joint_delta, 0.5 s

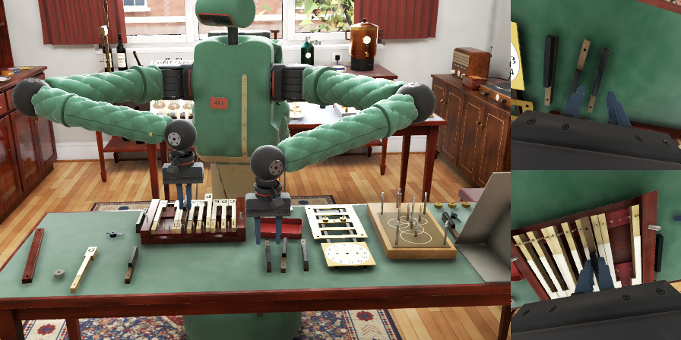R joints 96 37 -100 117 91 -82 -109, 662 -63 882, 0 0 -100, 13 -99 0, 11. L joints 95 42 -103 100 -89 80 65, 802 187 854, 1 0 -100, 13 -99 0, 40. Torso joints 573. Base. Camera 2026 288 1490, -93 -10 -34, -10 99 -1

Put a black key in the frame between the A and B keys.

R491500496500489506501489 B500500500
